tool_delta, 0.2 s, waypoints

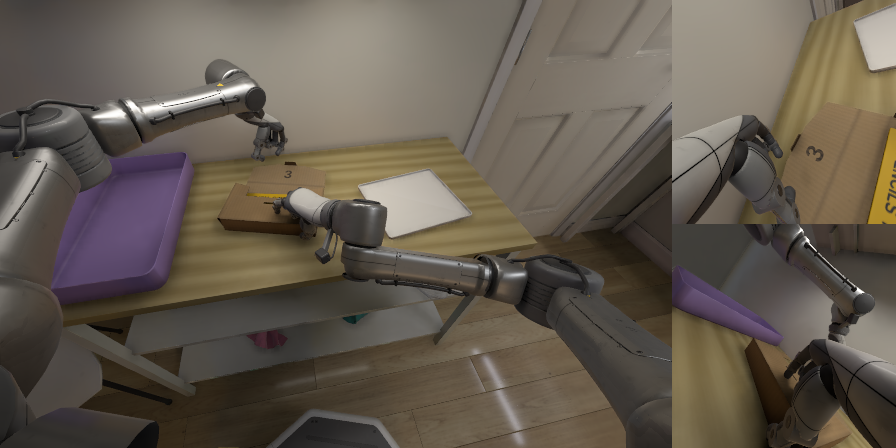R -110 492 439, -37 88 31, -68 -48 55, 46, tips 12 8 133, 16 94 135, 7 47 81, -11 43 72. L -191 470 676, -12 97 -20, -55 -23 -80, 28, tips 15 -20 122, 17 -81 123, 6 -47 80, -11 -44 72. Base. Head 7 48. Camera 529, 0 75 66, 100 0 0

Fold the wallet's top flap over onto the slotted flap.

R500500502501500500501t500499500i499500499m500500499r500501500 L491477528501499500499t500501501i500500500m500500501r500500500 B500500500 E500500
